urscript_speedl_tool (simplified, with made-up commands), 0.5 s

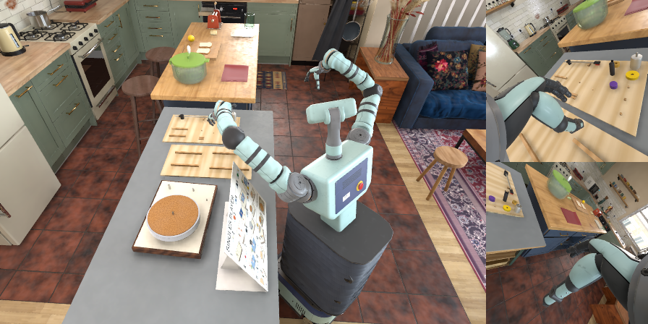R 379 762 1455, 0 100 1, -48 -1 88, 81, tips 13 -11 103, 20 89 104, 6 89 106. L -128 924 1295, 19 95 23, 82 -3 -57, 46, tips 12 -10 104, 20 -69 105, 6 -69 105. Base. Camera 1089, 1 68 74, 100 -1 0

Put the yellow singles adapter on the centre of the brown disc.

right: speedl(in_tool([-0.015, 0.008, 0.007, 0.01, 0.00, 0.00]), a=5)
right: rq_move(0)
right: set_thumb([0.000, 0.000, 0.000])
right: set_index([0.000, 0.000, 0.000])
right: set_middle([0.000, 0.000, 0.000])
left: speedl(in_tool([0.014, -0.001, 0.005, 0.00, -0.01, 0.00]), a=5)
left: rq_move(108)
left: set_thumb([0.000, 0.000, 0.000])
left: set_index([0.000, 0.000, 0.000])
left: set_middle([0.000, 0.000, 0.000])
set_base([0.089, -0.130, -0.430])
